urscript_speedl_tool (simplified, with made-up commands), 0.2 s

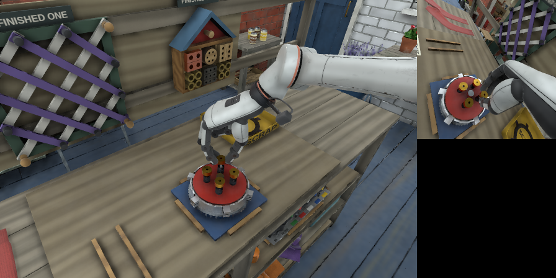R 49 471 509, 0 100 0, -98 0 17, 15, tips 21 47 176, 34 84 178, 9 83 178, -15 61 80, -31 60 72. Base. Camera 614, 2 63 78, 100 -3 0

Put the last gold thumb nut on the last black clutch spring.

speedl(in_tool([-0.002, -0.003, 0.014, 0.00, 0.00, 0.00]), a=5)
rq_move(254)
set_thumb([0.000, 0.000, 0.000])
set_index([0.000, 0.000, 0.000])
set_middle([0.000, 0.000, 0.000])
set_ring([0.000, 0.000, 0.000])
set_little([0.000, 0.000, 0.000])
set_base([0.000, 0.000, 0.00])
